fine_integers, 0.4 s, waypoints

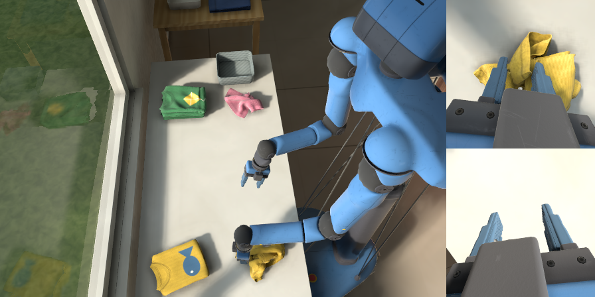R 402 -78 176, 28 13 -95, 96 -3 28, 59. L 452 198 61, 0 0 -100, -18 -98 0, 38. Base. Camera 492 757 1676, 1 -56 -83, -100 5 -5
40200,-7813,17579,21295,21122,4436,5949,45202,19810,6148,31258,-2894,-54,3767,0,0,0

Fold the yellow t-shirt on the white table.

40192,-7816,17580,21295,21122,4436,5949,45132,19570,6058,31271,-2757,-34,2967,2,-5,0
